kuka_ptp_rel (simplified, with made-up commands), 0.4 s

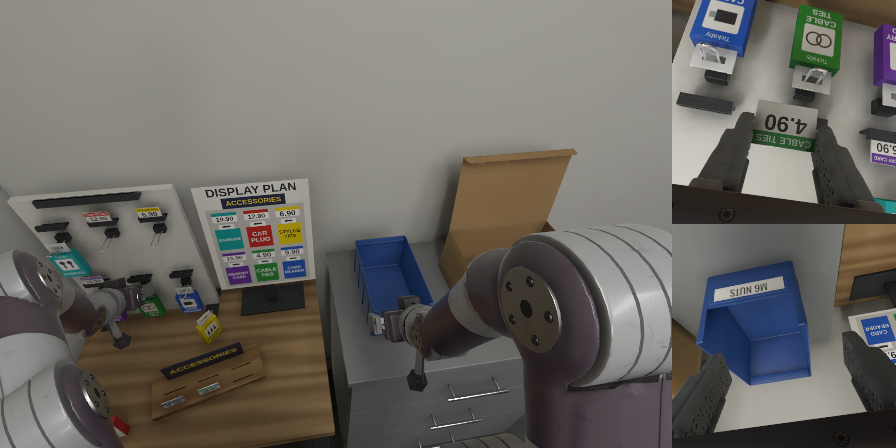R joints 0 -15 40 137 0 -20 0, 370 -187 1049, 61 0 -79, 0 100 0, 94. L joints 32 45 22 87 -51 -29 27, 590 416 959, 76 2 -65, -4 100 -1, 49. Torso joints 769. Base. Camera 24 -11 1651, 73 -10 -68, -14 -99 0

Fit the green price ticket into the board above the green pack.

R: PTP_REL {A1 0.03, A2 -0.16, A3 0.01, A4 0.18, A5 -0.07, A6 -0.07, A7 0.04}
L: PTP_REL {A1 0.33, A2 8.69, A3 -10.12, A4 -7.36, A5 -17.34, A6 2.97, A7 17.46}
L: GRIP(46.6)
